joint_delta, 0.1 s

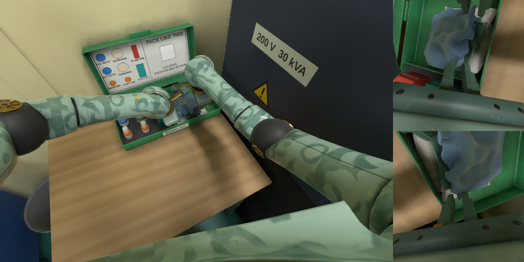R joints 51 0 -31 54 44 -103 -42, 609 -128 69, 23 -8 -97, 96 17 21, 16. L joints 78 7 -109 67 65 -46 14, 587 -22 65, 47 -27 -84, -88 -23 -42, 16. Torso joints 372. Base. Head -11 56. Camera 124 -14 616, 55 -11 -83, -20 -98 0

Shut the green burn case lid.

R499500501503501498501502 L501501500505499497503502 B500500500 E500500
